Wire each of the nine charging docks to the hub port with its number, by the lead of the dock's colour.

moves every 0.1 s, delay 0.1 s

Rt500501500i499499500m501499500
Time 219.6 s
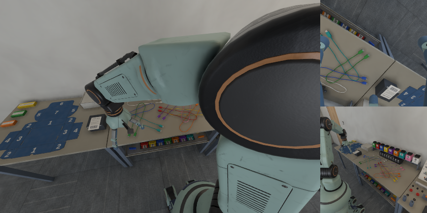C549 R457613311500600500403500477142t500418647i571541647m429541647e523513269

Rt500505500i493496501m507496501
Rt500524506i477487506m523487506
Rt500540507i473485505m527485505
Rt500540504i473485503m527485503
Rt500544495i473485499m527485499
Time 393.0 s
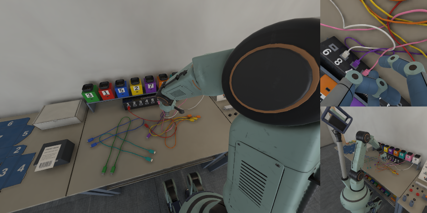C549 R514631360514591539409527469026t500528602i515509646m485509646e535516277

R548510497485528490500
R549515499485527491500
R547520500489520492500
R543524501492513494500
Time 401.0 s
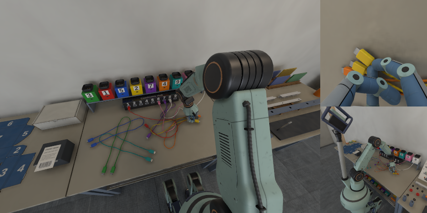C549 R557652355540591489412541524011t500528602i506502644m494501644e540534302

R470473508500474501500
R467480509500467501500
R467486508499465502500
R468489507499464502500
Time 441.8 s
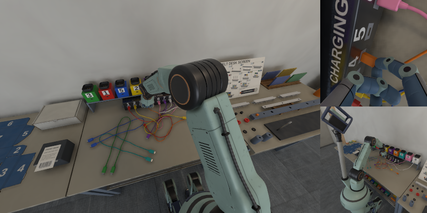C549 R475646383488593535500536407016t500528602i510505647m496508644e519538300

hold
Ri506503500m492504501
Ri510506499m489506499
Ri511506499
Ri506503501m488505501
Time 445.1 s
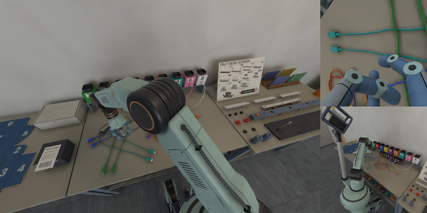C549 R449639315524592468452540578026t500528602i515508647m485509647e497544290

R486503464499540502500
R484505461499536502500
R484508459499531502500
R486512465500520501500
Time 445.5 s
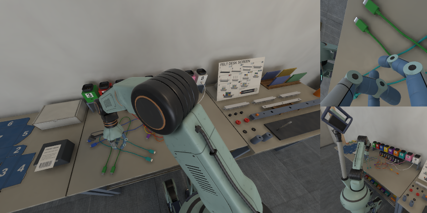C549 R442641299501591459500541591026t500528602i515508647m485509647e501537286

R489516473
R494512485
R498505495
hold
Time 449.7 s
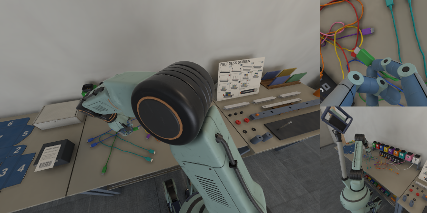C549 R460628324534593515417537459012t500528602i506502644m493501644e505529278

R509499530499456500500
R509502531499455500500
R509505532499455501500
R508509533499457501500
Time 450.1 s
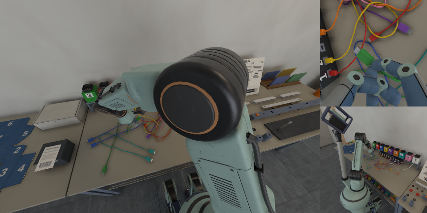C549 R463628338517593532461536415012t500528602i506502644m493501644e513523277

R508513536500458500500
R508520539500463500500
R507526540500470500500
R504529541500483500500
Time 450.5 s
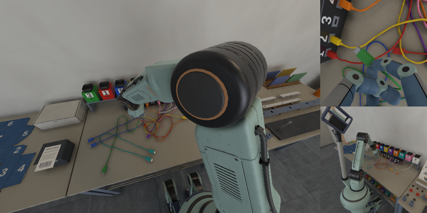C549 R466634353496594535517535408012t500528602i506502644m493501644e519524283

R500530540
R497523534
R496514526501500500500
R497506514
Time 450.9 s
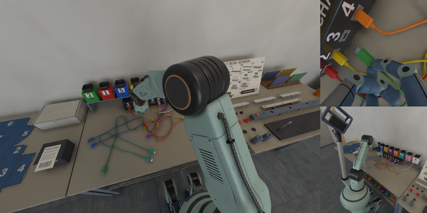C549 R467645370491594533531534411012t500528602i506502644m493501644e516535294

hold
R500500500500500501500
hold
R500500500
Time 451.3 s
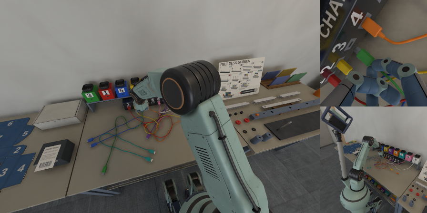C549 R466647374490594534531535412012t500528602i506502644m493501644e515537297

R499500500
R498500503500499498500
R497500507500498496500
R498500507
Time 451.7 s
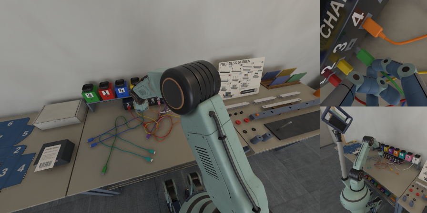C549 R466647374491594534532535412012t500528602i506502644m493501644e514538297

R499500505
R499500504
R499500504
R499499505
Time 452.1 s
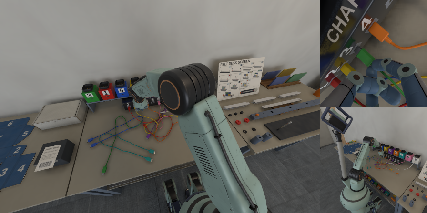C549 R465647377493594534534534412012t500528602i506502644m493501644e513540298

R498499506
R498499507
R498499508
R498499508
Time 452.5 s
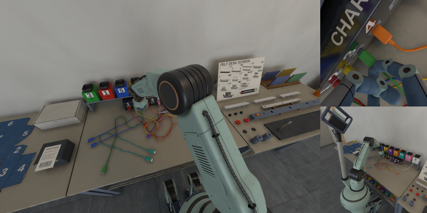C549 R464647379493594533534534412015t500528602i505507645m493505645e513541300

R498499509m510494494
R498499510i490490493m510492494
R498499511i491488493
R497499511m509489494
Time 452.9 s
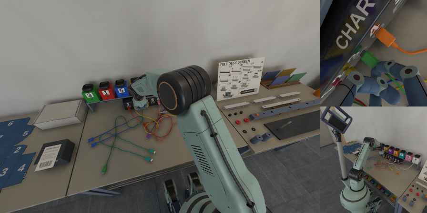C549 R464646380493594533534533412019t500528602i505511645m493509646e512542301

R497499512i490488492m510490493
hold
R498500510
hold
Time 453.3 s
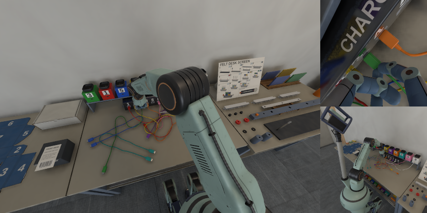C548 R464646382493594533534533412022t500528602i505513645m492512647e512543301

hold
R501502500
R502502495
R501501496
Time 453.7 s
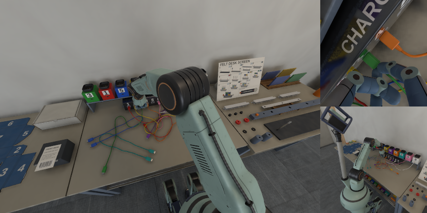C549 R464646381493594533534533412019t500528602i505511645m492510646e512543301

R500500499i490494493m511496494
Rm511498495
R500500501500500500500m510499495
hold
Ri505503499m495503499
Ri511506499m489506499
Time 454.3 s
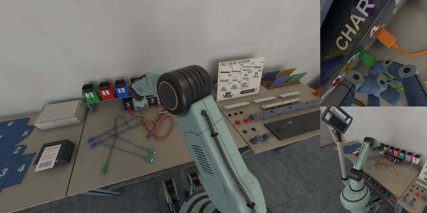C549 R464646380493594533534534412014t500528602i505506644m492504645e513542300

Ri511506499m489506499
Ri509504501m491505500
Ri503500503m499501502
Ri500498503m502499502
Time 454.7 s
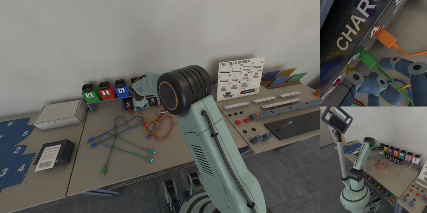C549 R464646380493594533534534412029t500528602i515512643m482510644e513542300

Ri498497502
Rm503498501
Rm502499501
hold
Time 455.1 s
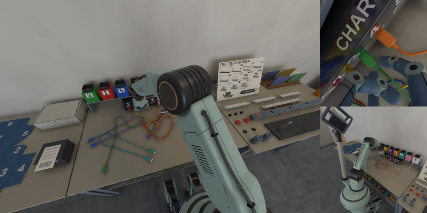C549 R464646380493594533534534412026t500528602i515509646m485509647e513542300

hold
R495488497488501495500
R489477492476504492500
R481479487475515494500
R478488484480528497500
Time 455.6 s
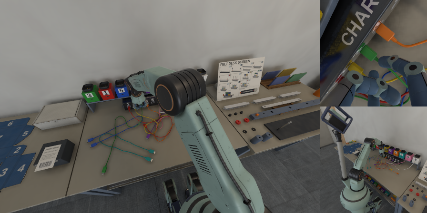C549 R462642378499599517533516407026t500528602i515509646m485509647e510547303

R478495483485536499500
R480499483488539500500
R482500484491540502500
R483501484493541503500
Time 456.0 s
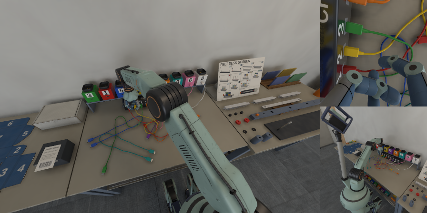C549 R453638370503600492485492401026t500528602i515509646m485509647e503560307

R484500484496541503500
R485500484497541503500
R485500484498541502500
R486500485499541501500
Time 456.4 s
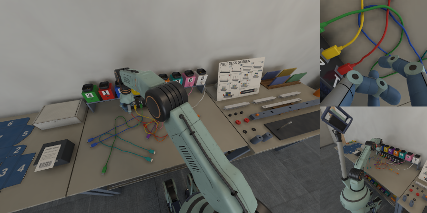C549 R446639363491599487432484429026t500528602i515509646m485509647e503556305

R485500485500541501500
R485499484501542501500
R485499484501542499500
R484500484500541498500
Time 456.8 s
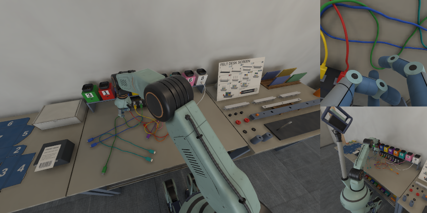C549 R439639357483598495403483482026t500528602i515509646m485509647e504547299

R483500485500541498500
R483500485499542498500
R483500485499542497500
R482500485498542496500
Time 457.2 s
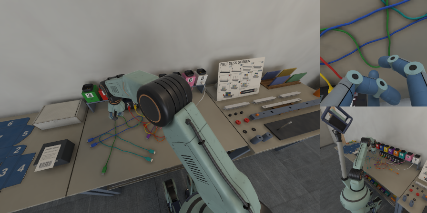C549 R432638350486599504410486542026t500528602i515509646m485509647e500544294

R481500485497541496500
R481500486496542497500
R482501487495541497500
R481500487494541498500
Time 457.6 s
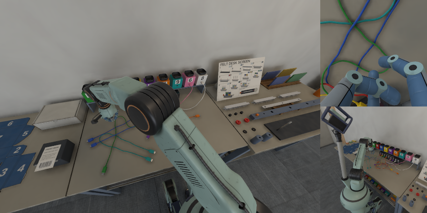C549 R424638344495600506451493587026t500528602i515509646m485509647e493549291

R480500487493541499500
R480500487492540500500
R480501487491540501500
R480501487491540502500
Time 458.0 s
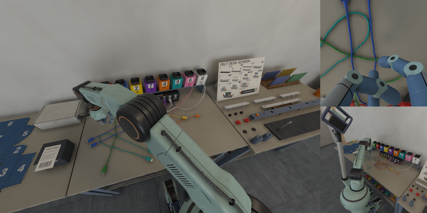C549 R416638338498600497510504599026t500528602i515509646m485509647e486558291

R479501486490540504500
R478502485490538506500
R478504484490535508500
R478508483490531510500
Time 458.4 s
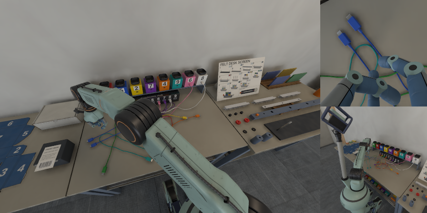C549 R406639331488598486563519575026t500528602i515509646m485509647e484563291

R483517487491519512500
R490522492493507511500
R496516497496501507500
hold
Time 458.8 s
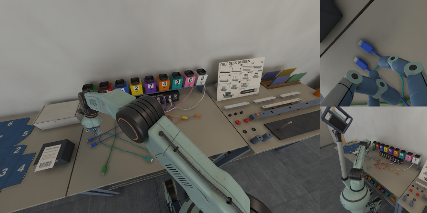C549 R398645326468592479578538550026t500528602i515509646m485509647e486560292

hold
hold
R494509495499500501500
R489517491
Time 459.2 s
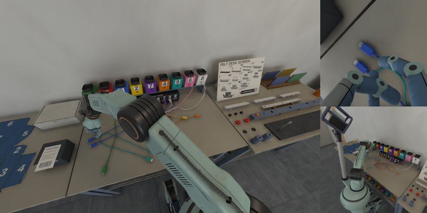C549 R398647325466592478577540550026t500528602i515509646m485509647e486560292

R490519492499500501500
R494515496
R498511499
R499508500
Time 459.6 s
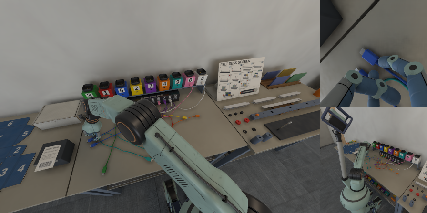C549 R394654323465591477576542549026t500528602i515509646m485509647e483565292

R500504500
Ri501500501
Ri501501502m499503501
Rm498505501
Ri492496501m509498500
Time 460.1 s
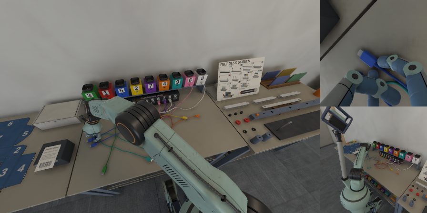C549 R394655323465591477576542550025t500528602i514508646m485507646e483566293

Ri481490490m520491490
Ri483492491m518491491
Ri488496493m511496494
Ri490501496m509499496
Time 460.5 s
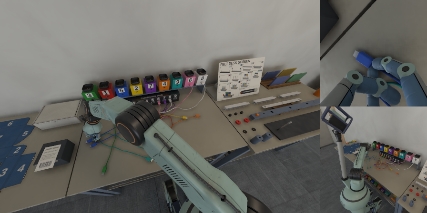C549 R394656322465591477576542549013t500528602i508501644m493502644e483566292

Ri490501496
Rm507500497
hold
hold
hold
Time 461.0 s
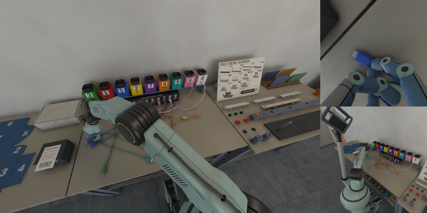C549 R394656322465591477576542549012t500528602i506501644m494502644e483566292

R506486499500497500500
R513472498500492500500
R525469496500481500500
R536474494501469499500
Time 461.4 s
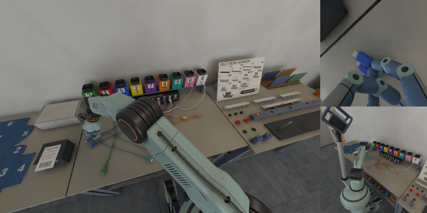C549 R398648322467591474571542556012t500528602i506501644m493502644e485562292

R540478496501462499500
R540482500500459499500
R539485505500457499500
R537486509501455499500
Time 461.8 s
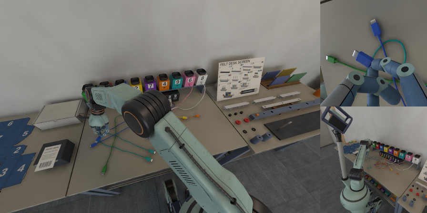C549 R415639320486591462530541586012t500528602i506501644m493503644e490556293

R534488510501454499500
R533489512500454499500
R532490514500454500500
R531491515501453500500
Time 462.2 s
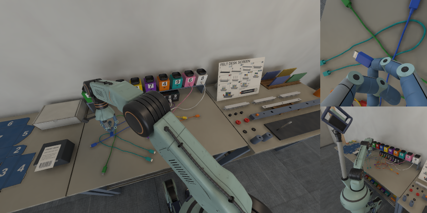C549 R431634325511592462470539587012t500528602i506501644m493503644e490558295

R531493516501453500500
R530495517501454500500
R529496518501453500500
R528497518501453500500
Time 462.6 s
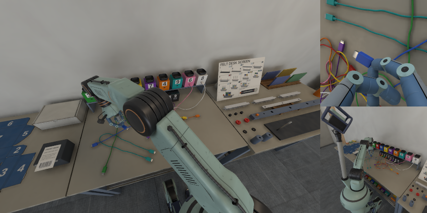C549 R445631332531593479421537548012t500528602i506501644m493503644e491554293

R528499519500454500500
R529499520500454500500
R528500520500454501500
R528501520500454501500
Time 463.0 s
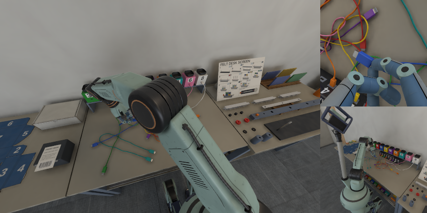C549 R459631342535593506409536479012t500528602i506502644m493503644e500540289

R530502521500454500500
R531503521499455500500
R532504522499455501500
R532505522499457501500
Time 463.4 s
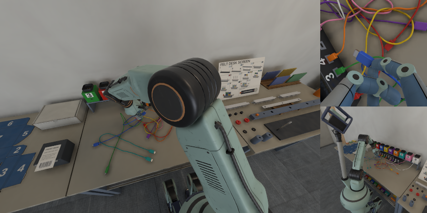C549 R470632351525594524437535431012t500528602i506502644m493503644e509532286

R535506522499457500500
R536508522499459500500
R538512525500461500500
R536517527500466500500
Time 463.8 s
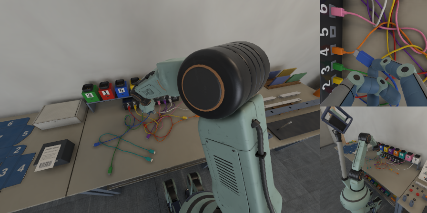C549 R485636361506594533490533406012t500528602i506502644m493503644e522525285

R517521530500479500500
R497524530
R489521529
R491512524
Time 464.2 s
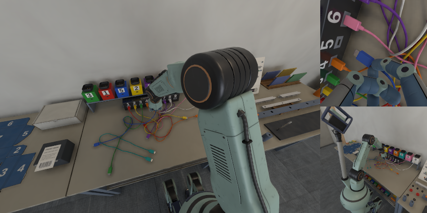C549 R490645373498594533514533407012t500528602i506502644m493503644e525529293

R495505514
hold
hold
R500500500
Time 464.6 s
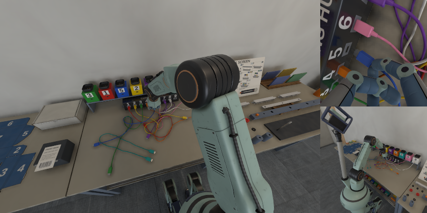C549 R488647379498594533513533407012t500528602i506502644m493503644e523535298

R500500501501499500500
R499499505502496499500
R498498508502493499500
R498499507502494500500
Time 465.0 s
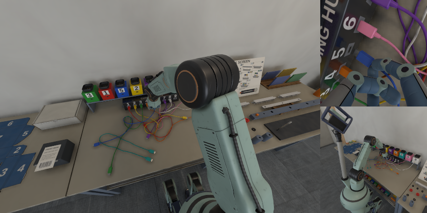C549 R488647380497594535518535408012t500528602i506502644m493503644e523535298

R499500505501498500500
R500500504
R499500504
R499499505
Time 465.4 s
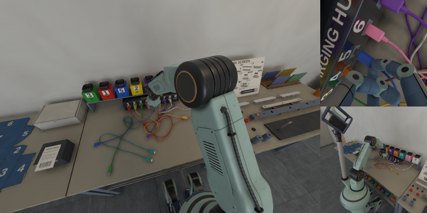C549 R487647382496593536521536409012t500528602i506502645m493503644e523536299

R499499506
R498499507
R498499508i491495495m508495496
R498499508
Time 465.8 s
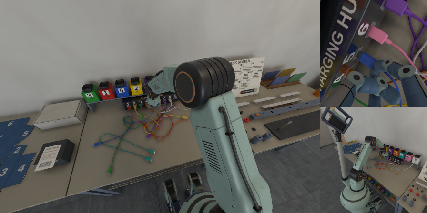C549 R487646384496594535521535409016t500528602i506507645m493507645e522537300

R498499509i492492494m507492495
R497499510i492490494m506490495
R497499511i493489494
R497499512
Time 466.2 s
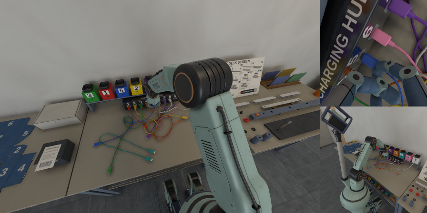C549 R487646386496594535521535409020t500528602i506511646m493511646e522538301

R496500513
hold
hold
R498500508
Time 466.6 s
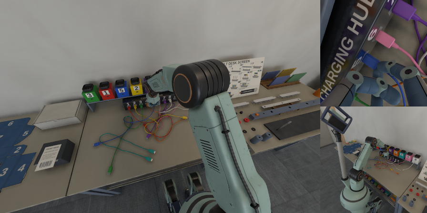C548 R486646387497594534521534408021t500528602i506512646m493513646e522539303

hold
R498501507
R500501500
R501502494
R501502495
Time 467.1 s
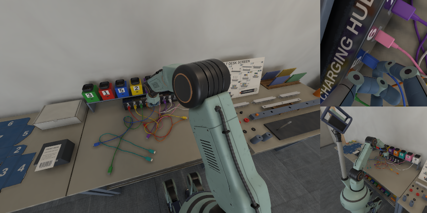C549 R487646386496594535521534408019t500528602i506510646m493510646e522538302

Ri492493495m507494496
Ri492497495m507498496
hold
Ri507504500m492504500
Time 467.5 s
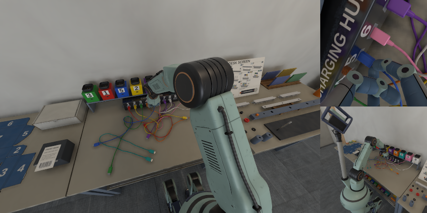C549 R487646385496593535521536409013t500528602i506504645m493504645e522537300

Ri511506499m489506499
Ri511505499m489505499
Ri508504501m493504501
Ri502501502m499500502
